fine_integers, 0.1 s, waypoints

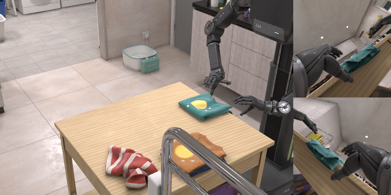R 372 -99 826, 71 51 -48, 39 28 88, 75, tips 12 -5 104, 18 83 105, 3 83 105, -10 84 103, -23 82 89. L 367 103 832, 74 -47 -48, -41 26 -88, 75, tips 12 5 105, 18 -83 106, 3 -83 105, -11 -84 102, -24 -82 89. Base. Camera 1544 1182 1776, -45 -74 -50, -85 52 -1
37244,-9882,82578,10779,21075,12426,7532,1206,-488,10422,1767,8317,10508,292,8292,10489,-1009,8367,10260,-2331,8207,8888,36682,10328,83162,-11282,20626,-12231,7535,1212,465,10465,1773,-8340,10581,343,-8320,10539,-1059,-8373,10212,-2358,-8223,8882,0,0,0

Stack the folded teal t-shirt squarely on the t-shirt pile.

38758,-9144,81170,10312,20458,13260,7486,1213,-487,10425,1762,8260,10512,296,8253,10488,-1002,8320,10254,-2356,8340,8773,38317,9556,82048,-10768,20017,-12997,7400,1226,366,10471,1770,-8333,10583,344,-8351,10537,-1053,-8349,10207,-2380,-8287,8882,4,3,2
